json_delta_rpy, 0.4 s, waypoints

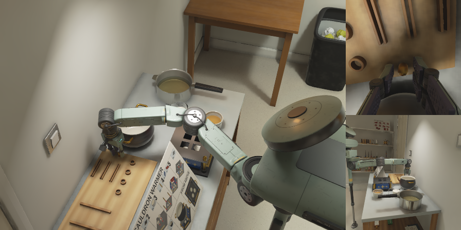R 870 25 39, -3 -12 -99, 100 0 -3, 31. Base. Camera 46 905 1506, 36 -59 -72, -86 -51 -1

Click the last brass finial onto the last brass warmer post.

{"arm": {"position": {"x": -0.7, "y": -2.7, "z": -8.3}, "rotation": {"roll": 0.1, "pitch": 0.0, "yaw": 0.0}}, "base": {"forward": -0.1, "left": -0.2, "turn_left": 0.0}}
